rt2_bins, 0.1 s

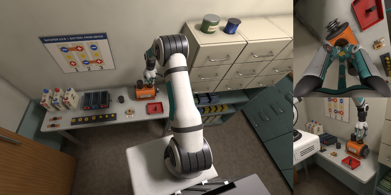R 672 -61 986, 0 0 -100, 12 99 0, 11, tips 0 -14 146, 15 -5 147, 7 11 146, -8 10 147, -15 -5 146. Camera 12 166 1777, 54 -16 -82, -29 -96 0

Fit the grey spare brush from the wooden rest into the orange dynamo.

0 128 128 128 128 128 128 235 128 128 128 128 128 128 129 128 128 127 128 128 128 128 128
